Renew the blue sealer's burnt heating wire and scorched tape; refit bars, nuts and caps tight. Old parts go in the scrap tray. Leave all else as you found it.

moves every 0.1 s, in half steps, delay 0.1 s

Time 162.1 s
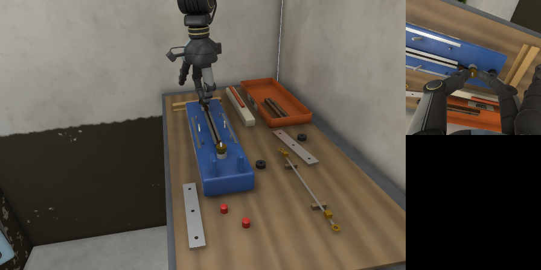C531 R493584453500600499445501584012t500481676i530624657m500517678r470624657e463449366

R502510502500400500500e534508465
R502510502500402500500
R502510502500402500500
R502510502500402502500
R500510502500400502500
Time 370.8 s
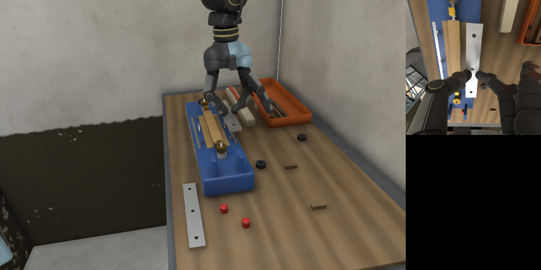C531 R509581418501600500599499514007t500484676i530608671m500515678r470599675e441436369

hold
hold
hold
R502504502
R500506502500498500500
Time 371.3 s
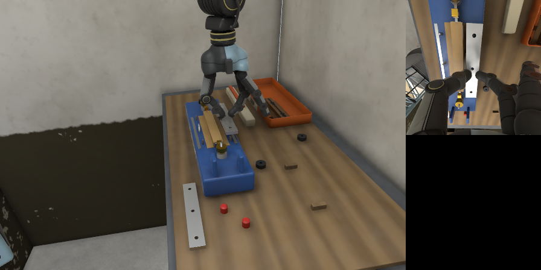C531 R508582418501600500599500514007t500484676i530608671m500515678r470599675e441437369

R500510502
R502512500
R502512500
R502512502
hold
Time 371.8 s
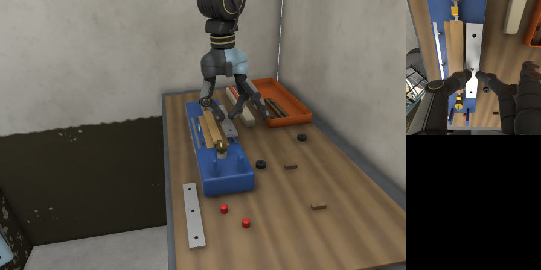C531 R508585418501600500599499515007t500484676i530608671m500515678r470599675e442437370

hold
hold
R502512500
R502522500
R502526502
R502522502
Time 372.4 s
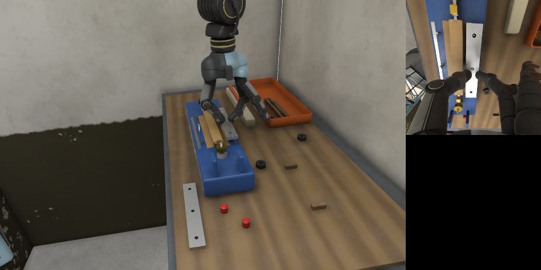C531 R508587418501600500599500515007t500484676i530608671m500515678r470599675e443439371

R500514502
hold
hold
hold
R502506502t500513494i500502499m500482492r500503498
Rt500507497i500505496m500490496r500512493
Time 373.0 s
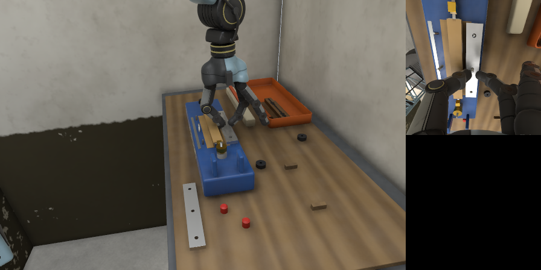C531 R508589418501600500599499515007t500484676i530608670m500515678r470599675e444439372

Rt500499499i500513490m500499499r500519487
Rt500496500i500513490m500502501
Rt500496500i500512491m500503501r500513490
Rt500496501i500506495r500510492
Rt500496501i500505496r500506495
